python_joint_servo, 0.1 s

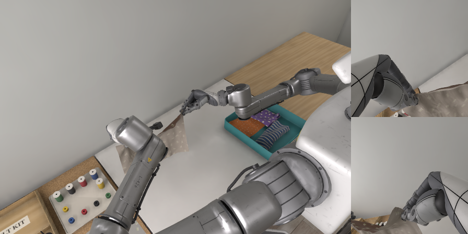R joints 44 41 -69 117 -12 -32 144, 571 85 1078, 3 94 -34, 100 0 8, 0, tips 17 44 136, 20 56 136, 7 48 68, -11 47 60. L joints 23 80 -29 137 38 -68 66, 569 354 1095, 18 -1 -98, -98 -1 -18, 0, tips 17 -40 136, 18 -55 136, 7 -48 68, -11 -46 61. Torso joints 797. Base. Camera -22 549 1783, 58 -41 -70, -62 -79 -5
right.servo_j([0.775, 0.708, -1.211, 2.035, -0.217, -0.559, 2.522])
right.gripper.move(0.000)
right.move_thumb(0.017, 0.044, 0.136)
right.move_index(0.020, 0.056, 0.136)
right.move_middle(0.007, 0.048, 0.068)
right.move_ring(-0.011, 0.047, 0.060)
left.servo_j([0.408, 1.400, -0.500, 2.387, 0.669, -1.179, 1.155])
left.gripper.move(0.000)
left.move_thumb(0.017, -0.040, 0.136)
left.move_index(0.018, -0.055, 0.136)
left.move_middle(0.007, -0.048, 0.068)
left.move_ring(-0.011, -0.046, 0.061)
torso.move(0.797)
base.move(0.000, 0.000, 0.000)

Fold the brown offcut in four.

right.servo_j([0.758, 0.711, -1.220, 2.061, -0.229, -0.581, 2.512])
right.move_thumb(0.020, 0.065, 0.127)
right.move_index(0.021, 0.035, 0.127)
right.move_ring(-0.011, 0.046, 0.060)
left.servo_j([0.378, 1.414, -0.494, 2.412, 0.656, -1.180, 1.167])
left.move_thumb(0.020, -0.063, 0.128)
left.move_index(0.022, -0.034, 0.127)
